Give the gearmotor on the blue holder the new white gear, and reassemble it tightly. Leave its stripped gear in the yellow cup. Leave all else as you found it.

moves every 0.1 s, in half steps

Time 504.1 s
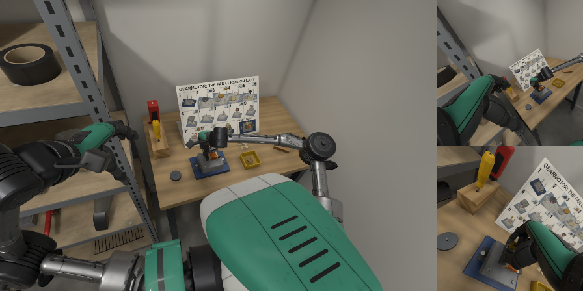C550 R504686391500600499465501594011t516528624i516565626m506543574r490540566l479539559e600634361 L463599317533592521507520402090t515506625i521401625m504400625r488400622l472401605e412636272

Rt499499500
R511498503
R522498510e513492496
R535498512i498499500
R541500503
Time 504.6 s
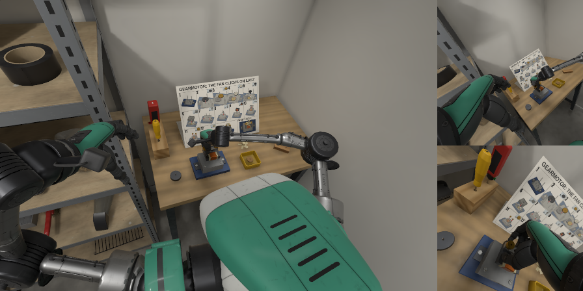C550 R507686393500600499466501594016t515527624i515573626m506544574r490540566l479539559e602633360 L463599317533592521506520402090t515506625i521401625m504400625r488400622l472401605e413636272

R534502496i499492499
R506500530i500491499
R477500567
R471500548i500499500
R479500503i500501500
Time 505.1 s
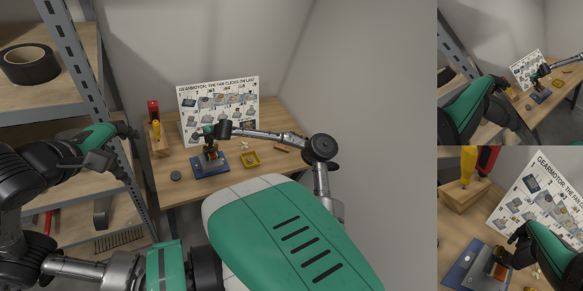C550 R508687401500600498466502594013t513525624i515564625m506543574r490540566l479539559e601635361 L464599317533592521506520402090t515506625i521401625m504400625r488400622l472401605e413636272

R480498481i500502500
R471498480t505503500e472494502
R462498494t508503500e466494501
R463498498t511505500e469496501
R489498467t513511499e496492498
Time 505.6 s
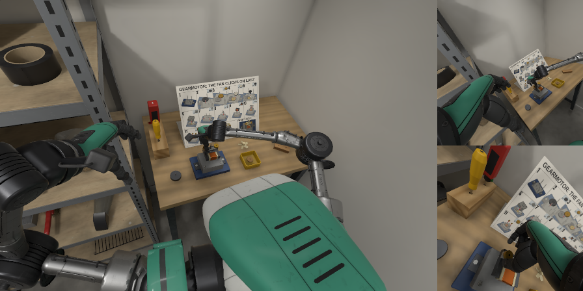C550 R502686398500600498466501594022t512518625i515566625m506544575r490540566l479539559e595634361 L464599316533592521506520402090t515506625i521401625m504400625r488400622l472401605e413636272

R517500436t508514498e529490496
R529498455t501505499e531494496
R524500497t497499500e520500498
R525498518t496497501
R533500519
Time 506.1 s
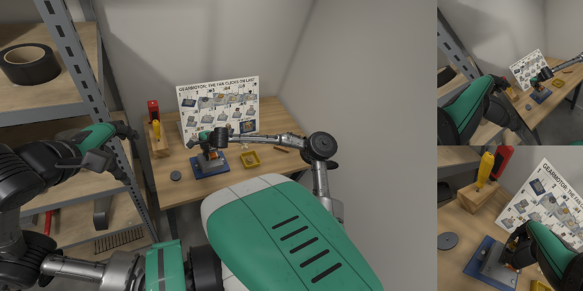C550 R505686391499600499465501594012t517529624i517569626m506544575r490540566l479539559e600633361 L463599316533592521507520402090t515506625i521401625m504400625r488400622l472401605e413636272

R542502508
R538502500t499500500i498492499
R509500530i499490499
R479498566i500492499
R470500547i500499500
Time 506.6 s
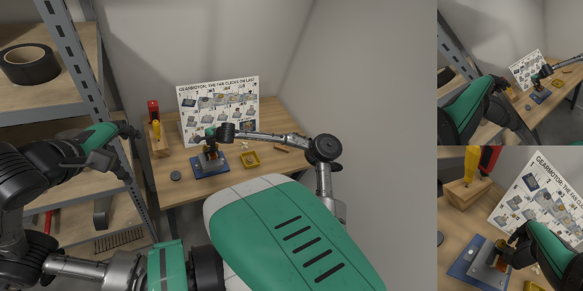C550 R510686398500600498466501594011t515527624i515565625m506543574r490540566l479539559e603635361 L465599316533592521506520402090t515506625i521401625m504400625r488400622l472401605e413636272

R477502505
R480500481i500502500e483488499
R473498482t505502500e473490500
R464498493t508502500i500501500
R463498498t512504500
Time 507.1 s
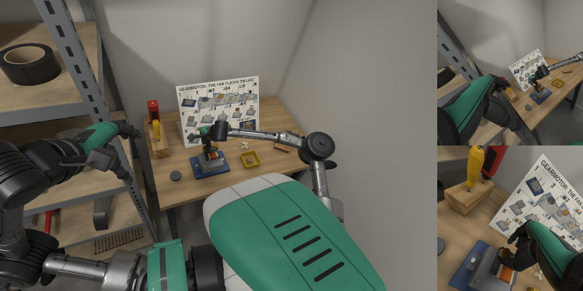C550 R504686398500600498466502594020t506519624i515565625m506544575r490540566l479539559e597634361 L465599317533592521506520402090t515506625i521401625m504400625r488400622l472401605e413636272

R486500467t514510500
R516500434t511515498
R528498453t502506499
R524496497t497500500
R523498519t495497501
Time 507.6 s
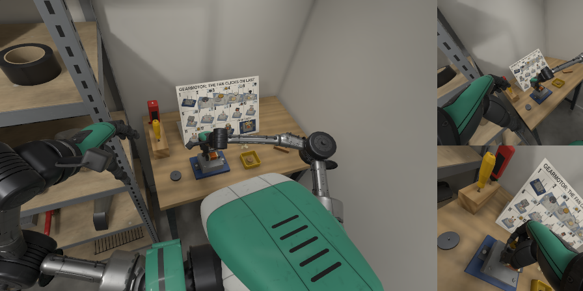C550 R504686390499600499465501594010t519530624i516567626m506544575r490540566l479539559e600634361 L464599317533592521507520402090t515506625i521401625m504400625r488400622l472401605e412636271

R534500520e526496496
R542500508
R541500500
R511500530i499491498
R479500566i500492498
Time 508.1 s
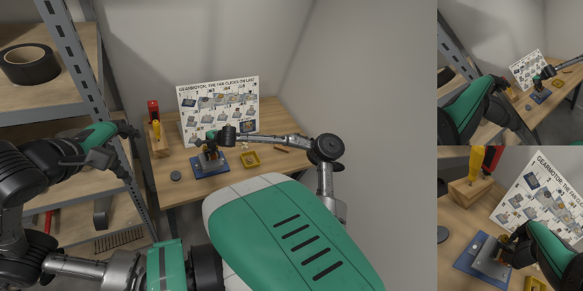C550 R512686394499600499466501594013t516527625i515567626m506543574r490540566l479539559e605634360 L465599317533592521506520402090t515506625i521401625m504400625r488400622l472401605e413636272

R468500548i500498500
R477502505i500501500
R480498481
R471498480t505503499i500501500
R462498494t507503499e466494501
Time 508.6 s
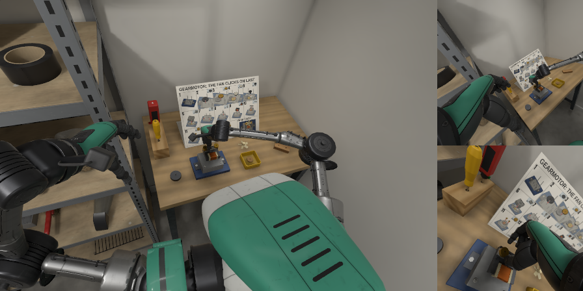C550 R506687398500600498466502594017t508523625i515566625m506544574r490540566l479539559e599635361 L464599317533592521506520402090t515506625i521401625m504400625r488400622l472401605e413636272

R465498500t510506499
R489498467t512512499
R517500436t508515498
R529498455t501505499
R521496497t497499500
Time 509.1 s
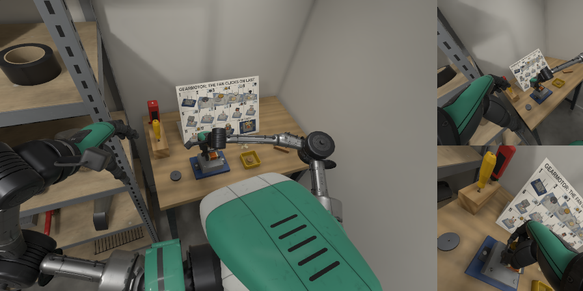C550 R504686390500600499466501594009t520531623i515567625m506544574r490540566l479539559e599634361 L463599317533592521506520402090t515506625i521401625m504400625r488400622l472401605e412636272

R511498515t496497501
Rt497497501i499498500
hold
hold
R522500507i498499499e513492496
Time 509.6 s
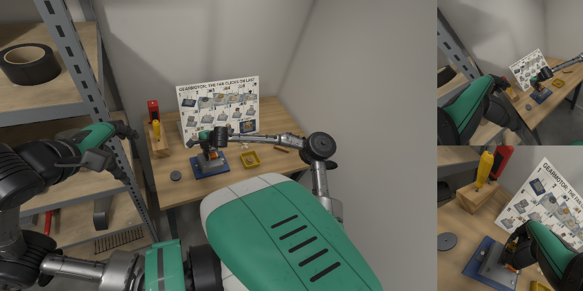C550 R505686391499600499465501594013t515527624i516568626m506544574r490540566l479539559e600634361 L463599317533592521506520402090t515506625i521401625m504400625r488400622l472401605e412636272

R534500510i498498499
R540500502i498495499
R533500494i499491498
R506500530i500490498
R477500567i500492498
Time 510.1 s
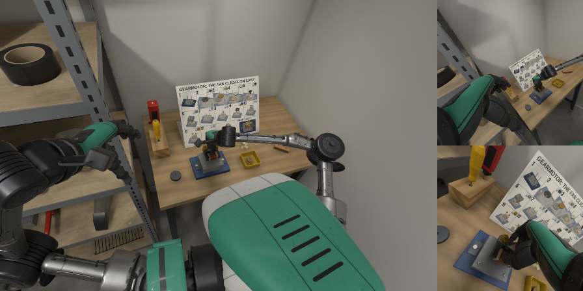C550 R511686394499600499466501594012t515527624i515565625m506543574r490540566l479539559e605634360 L464599317533592521506520402090t515506625i521401625m504400625r488400622l472401605e413636272

R471502548i500499500
R480500505i500502501
R480498481i500503501
R470498482t505502500
R462498494t508502500e466494501
